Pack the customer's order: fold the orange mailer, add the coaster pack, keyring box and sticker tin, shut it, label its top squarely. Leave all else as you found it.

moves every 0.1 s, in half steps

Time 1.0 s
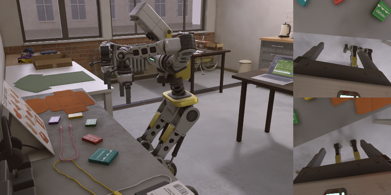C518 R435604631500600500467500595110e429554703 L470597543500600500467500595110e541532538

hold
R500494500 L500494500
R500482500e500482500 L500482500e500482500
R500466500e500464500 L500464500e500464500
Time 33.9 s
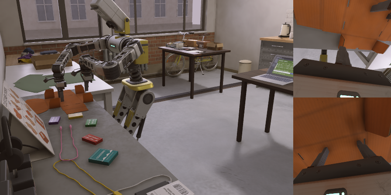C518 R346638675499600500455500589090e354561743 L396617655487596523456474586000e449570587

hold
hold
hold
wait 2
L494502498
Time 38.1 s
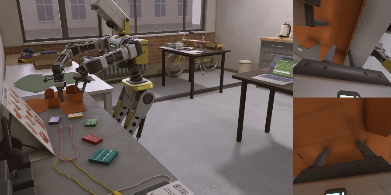C518 R345638675499600500456500590090e354561743 L380624664473595485584531544040e423567605

L499534519521500466500e499518509
L504534512522500461500
L505532506520498463500
L503520502514498476500
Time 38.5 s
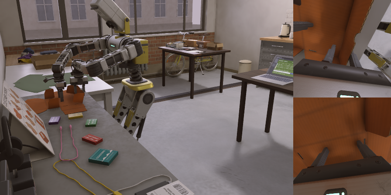C518 R345638675499600500456500590090e354561743 L381630667499600499589502546040e422571607

hold
hold
hold
L497500498500500500460
hold
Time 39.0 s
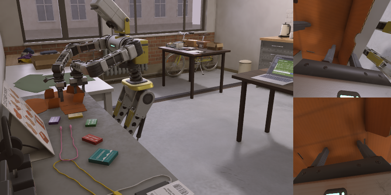C518 R345638675499600500456500590090e354561743 L382631667500600500589500546029e423571607

hold
hold
R503500507 L500502500
R503454507
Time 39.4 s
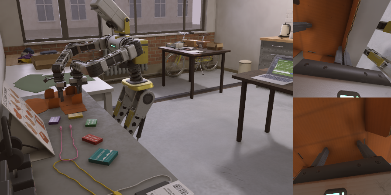C518 R346638675500600500455500589090e354561743 L381630666500600500589500545002e422571607

R483416510500510500500 L500506500
R456408518500530500500e494448523 L501514498
R432434529498552499500 L501518498
R418458531498570499500
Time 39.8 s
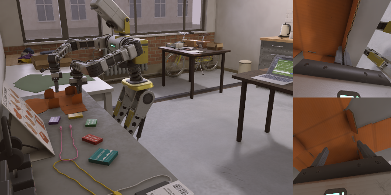C518 R338621679500600500475500597090e353552748 L381630666499600500589501546002e422571608

R429480526500584500500
R451492515500594500500
R469500506500600500500
R479506502500600500500
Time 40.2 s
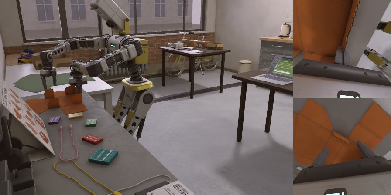C518 R326618683500600500543500590090e353551749 L381630666499600500589501546002e423571607

R482516502500594500500
R482530502500586500500
R486554500500564500500
R491582499500530500500
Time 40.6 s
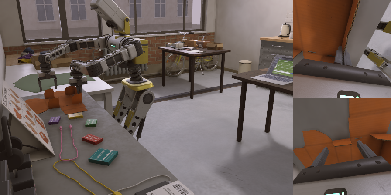C518 R323624683500600500587500549090e353555747 L381630666499600500589501546002e422571607

R497578501
R500540500
hold
hold
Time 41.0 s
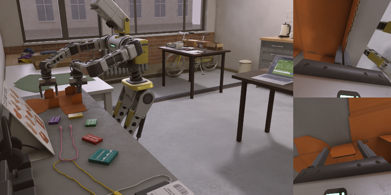C518 R323634683500600500589500546090e354560745 L381630666499600500589501546002e422571607

hold
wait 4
R498502499
R497502498
hold
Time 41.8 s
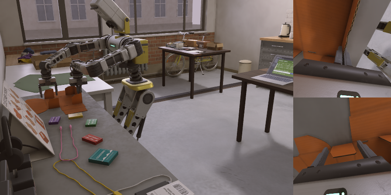C518 R322634683500600500589500546090e354560745 L381630666499600500589501546002e422571607

hold
hold
R512504508
R521504515500502500500e495490521
R514502512
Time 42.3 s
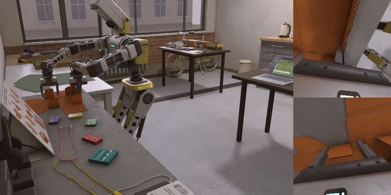C518 R325635685499600500589501546090e354559747 L381630666499600500589501546002e422571607

R505500503
R506494502
R509482504501500496500
R514472507502500494500
